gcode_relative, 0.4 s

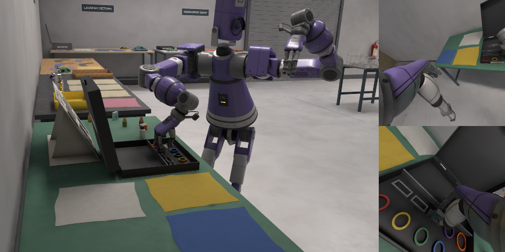R 545 -76 43, -17 -9 -98, 75 -66 -7, 7, tips 15 32 124, 24 56 125, 6 54 125, -10 43 55. L 351 364 384, 0 0 -100, -100 0 0, 96, tips 15 12 123, 21 -106 124, 4 -106 125, -13 -107 122. Base. Camera 1854 599 556, -88 -38 -27, -41 91 3

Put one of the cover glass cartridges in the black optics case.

T1 G91 G1 X-0.3 Y-0.4 Z-2.6 A0.0 B0.0 C0.0 S0.0
